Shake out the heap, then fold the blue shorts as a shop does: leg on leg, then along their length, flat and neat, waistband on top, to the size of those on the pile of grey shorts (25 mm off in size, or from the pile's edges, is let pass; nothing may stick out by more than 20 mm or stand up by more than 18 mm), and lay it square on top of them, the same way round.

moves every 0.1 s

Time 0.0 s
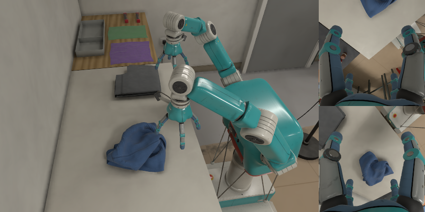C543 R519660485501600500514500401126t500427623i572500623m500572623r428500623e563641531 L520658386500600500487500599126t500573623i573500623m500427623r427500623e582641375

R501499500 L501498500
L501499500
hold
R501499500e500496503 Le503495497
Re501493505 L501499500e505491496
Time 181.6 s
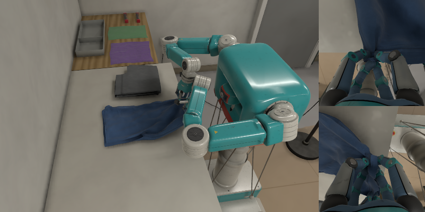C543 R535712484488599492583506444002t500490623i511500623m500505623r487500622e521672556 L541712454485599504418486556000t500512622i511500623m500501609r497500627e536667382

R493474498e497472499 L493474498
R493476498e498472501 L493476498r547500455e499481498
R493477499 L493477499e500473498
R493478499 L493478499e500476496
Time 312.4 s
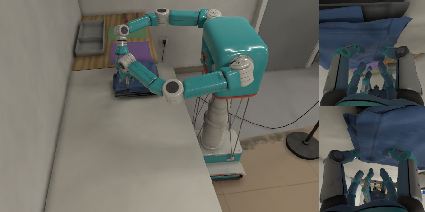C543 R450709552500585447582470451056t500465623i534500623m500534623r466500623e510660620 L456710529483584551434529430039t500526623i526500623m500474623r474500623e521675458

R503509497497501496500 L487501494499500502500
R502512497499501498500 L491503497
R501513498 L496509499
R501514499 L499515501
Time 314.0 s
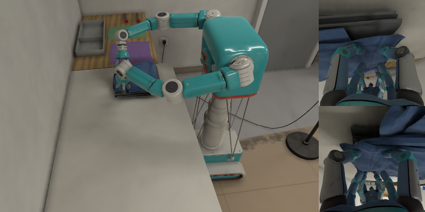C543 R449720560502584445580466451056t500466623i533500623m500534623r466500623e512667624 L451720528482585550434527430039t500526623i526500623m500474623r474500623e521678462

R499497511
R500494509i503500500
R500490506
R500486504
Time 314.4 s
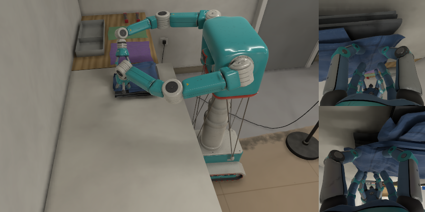C543 R449718564502584445580466451056t500466623i535500623m500534623r466500623e512666626 L451720528482585550434527430039t500526623i526500623m500474623r474500623e521678462

R501486501
R501487499i499500500 L501498500
R501487498 L501493500
R501487498 L501486500
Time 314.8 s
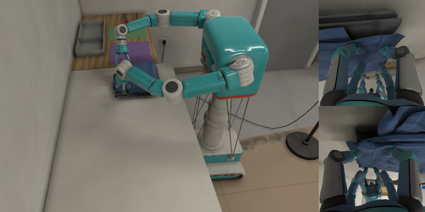C543 R449713564502584445580466451056t500466623i535500623m500534623r466500623e512663626 L451719528482585550434527430039t500526623i526500623m500474623r474500623e521678462

R502489498 L501479499
R502490497 L501477498
R501493498 L501484499
L501493500
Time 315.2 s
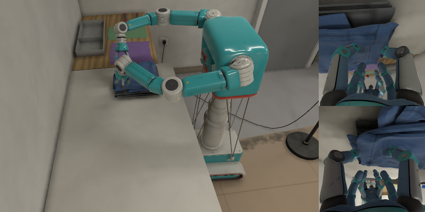C543 R449709563502584445580466451056t500466623i535500623m500534623r466500623e512661626 L451712528481585550434527430039t500526623i526500623m500474623r474500623e520674460

hold
hold
R509498495 L509498501
R516499490500500499500 L518497502500500498500
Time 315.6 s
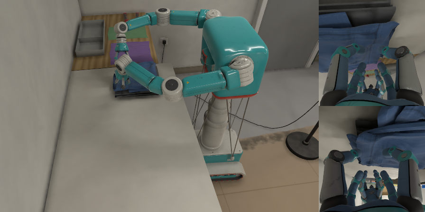C543 R450709562502584445580466451056t500466623i535500623m500534623r466500623e512661627 L452711528482585550434527430039t500526623i526500623m500474623r474500623e520674459

R520499488 L522497502500500497500
R521499487500500499500 L522497502501500497500
R521499487500500498500 L522498502501500497500
R521499487 L522498503501500496500
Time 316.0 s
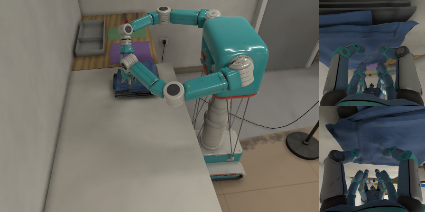C543 R459710556504584445579464451056t500466623i535500623m500534623r466500623e513661631 L461711529485585551435530430039t500526623i526500623m500474623r474500623e522676454

R519498488500500499500 L521498502500500496500
R519498488500500498500 L520498503500500496500
R517498488 L518498502501500496500
R515499489500500499500 L515498501501500496500
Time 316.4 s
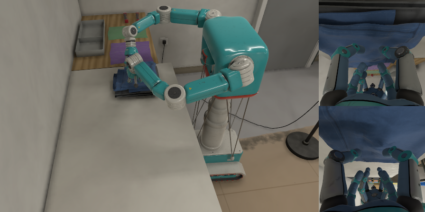C543 R466709551506584445579462451056t500466623i535500623m500534623r466500623e513660632 L470711530490585551437535430039t500526623i526500623m500474623r474500623e523678450

R512501491500500499500 L511500502
R509503493500500499500 L507504502500501498500
R505510495 L504510502
R502516497 L502514502
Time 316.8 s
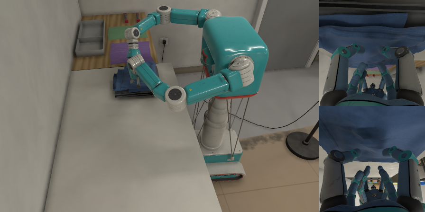C543 R470712548507583445578461451056t500465623i535500623m500534623r466500623e513661632 L473713531493585552438537431039t500526623i526500623m500474623r474500623e524679450

R501518498 L501516502
R501516500 L500515502
R500510504 L500509501
R500503508
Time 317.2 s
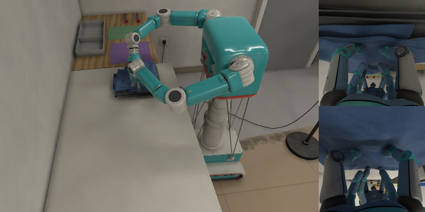C543 R470719548507583445578461451056t500466623i534500623m500534623r466500623e513665631 L473719531493585552438537431038t500526623i526500623m500474623r474500623e524682451

R499499510
R499499511
R499499511i501500501
R499499511
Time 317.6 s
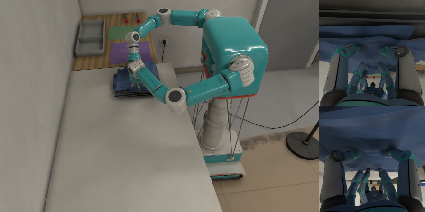C543 R469719552507583445578461451055t500466623i534500623m500534623r466500623e514665634 L473719531493585552438537431038t500525623i526500623m500474623r474500623e524682451

R499499512
R499499512t500499501
R500499507
R501499502i502500500
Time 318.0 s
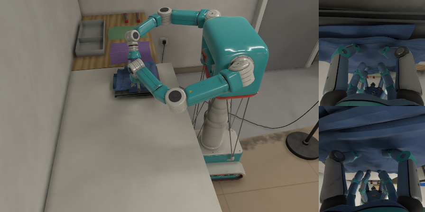C543 R469719557507583445578461451055t500466623i533500623m500534623r466500623e515665637 L473719531493585552438537431038t500525623i526500623m500474623r474500623e524682451

hold
Rt500499500
R500499501
R500499506 Lt500501501
R500499511i503500501
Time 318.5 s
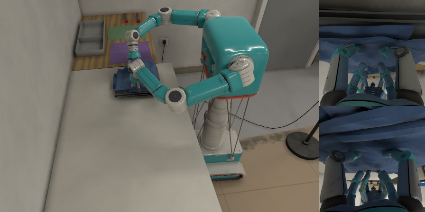C543 R469719558507583445578461451055t500466623i534500623m500534623r466500623e516665638 L473719531493585552438537431038t500525623i526500623m500474623r474500623e524682450

R499499513
R499499513 Lt500502500
R498499514i503500500
R498499514
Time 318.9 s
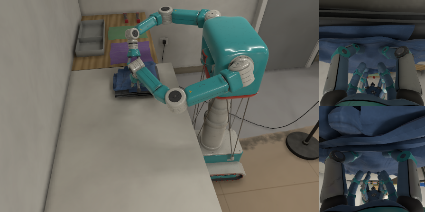C543 R468719564507584445578461451055t500466623i534500623m500534623r466500623e517665641 L473719531493585552438537431039t500526623i526500623m500474623r474500623e524682451

R499499514
R499499514t500498500
R499499514
R499500514
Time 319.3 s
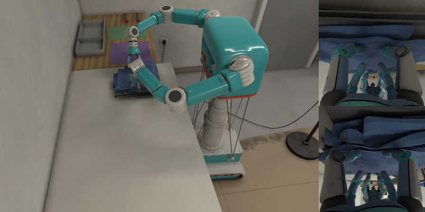C543 R467719569507583445578461451056t500466623i535500623m500534623r466500623e519665644 L473719531493585552438537431039t500526623i526500623m500474623r474500623e524682451

R499500514
R498500514
R499500514t500499500
R499500514i501500500
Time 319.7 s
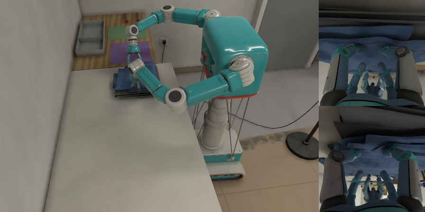C543 R466720576507584446578461451056t500465623i535500623m500534623r466500623e520665647 L473719531493585552438537431039t500526623i526500623m500474623r474500623e524682451

R499500514
R499499513 Lt500500501
R499497511 Lt500500501
R499494509 Lt500499500
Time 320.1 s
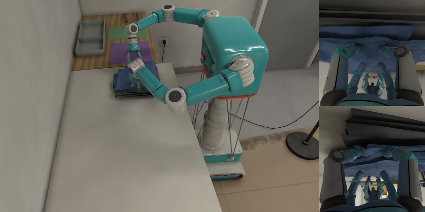C543 R466719581507584445578461451056t500465623i535500623m500534623r466500623e522665649 L473719531493585552438537431039t500526624i526500623m500474623r474500623e524682450

R500490506t500501500
R500487503i500500501
R501487500i499500500
R501487499 L501497500
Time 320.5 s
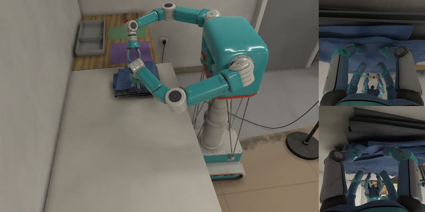C543 R465715582507584446578462451056t500466623i535500623m500534623r466500623e522663650 L473719531493585552438537431038t500526623i526500623m500474623r474500623e524682450

R501488498 L501493500
R501488498 L501487500
R501488498 L501480499e499495500
R501489498 L501476498
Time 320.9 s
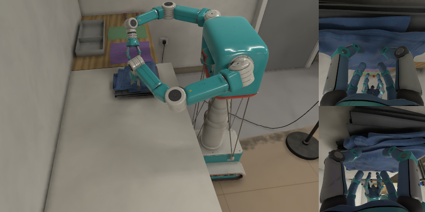C543 R465710581507584445578462451056t500466623i535500623m500534623r466500623e522661650 L473713531493585552438537431038t500526623i526500623m500474623r474500623e524681450

R501493498 L501484499
L501493500
hold
hold
R502498496503498500500t500504500i496500500m500495500r504500500 L505498500
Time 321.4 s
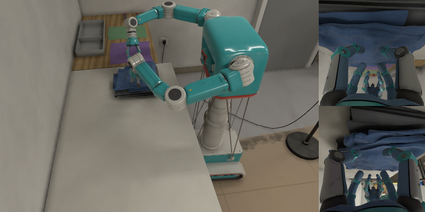C543 R465710581507584446578461451056t500466623i535500623m500534623r466500623e522660650 L473711531493585552438537431038t500526623i526500623m500474623r474500623e523679450

R502498492506497501500t500512500i488500500m500488500r512500500 L509498501
R502497490507496502500t500512500i488500500m500488500r512500500 L512499501
R503497490507496503500t500512500i488500500m500487500r512500500 L512499501
R503497489507496503500t500512500i488500500m500487500r513500500 L512498501
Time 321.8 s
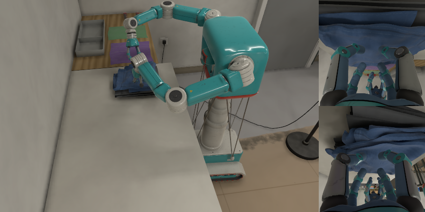C543 R466709577508588454582468452032t500478623i524500623m500523624r477500623e519657646 L477711531493585552438537431038t500526623i526500623m500474623r474500623e524680448

R503498488507496503500t500507500i492500500m500493500r508500500 L512498501
R502498487508496503500t500508496i487500494m500487494r513500494 L513498501
R502498488508496502500t500503500i496500500m500496500r504500500 L513498502
R503497487508495502500t500506497i491500496m500491496r509500496 L513498502
